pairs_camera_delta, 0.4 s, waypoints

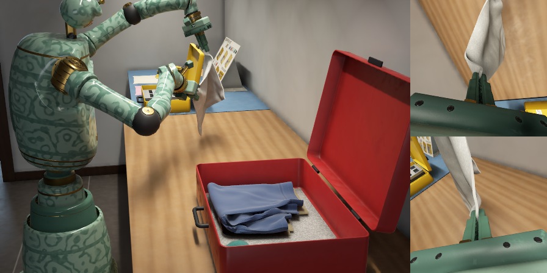R -39 -154 2143, 43 31 85, 86 13 -49, 3. L 1 -359 2254, 36 90 24, -80 17 58, 3. Base. Camera 731, -2 -95 -30

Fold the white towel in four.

R: position x=+7 y=-8 z=-23 rotation rx=-8.4 ry=-8.7 rz=-3.8 grip=-3 | L: position x=-9 y=+10 z=+6 rotation rx=-2.3 ry=-1.5 rz=+1.4 grip=-3
